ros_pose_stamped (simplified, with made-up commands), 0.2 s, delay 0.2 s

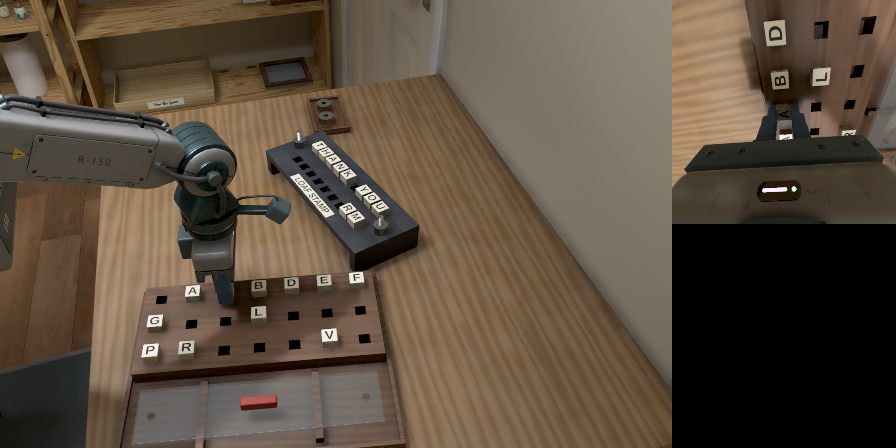R 466 -291 43, 0 0 -100, -22 -97 0, 19. Camera 448 -896 697, 21 70 -68, 95 -31 -2
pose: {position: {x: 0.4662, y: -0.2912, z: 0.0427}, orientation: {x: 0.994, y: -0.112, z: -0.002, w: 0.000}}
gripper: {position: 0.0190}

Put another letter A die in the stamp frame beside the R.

pose: {position: {x: 0.4699, y: -0.2897, z: 0.0711}, orientation: {x: 0.992, y: -0.123, z: -0.002, w: 0.000}}
gripper: {position: 0.0090}
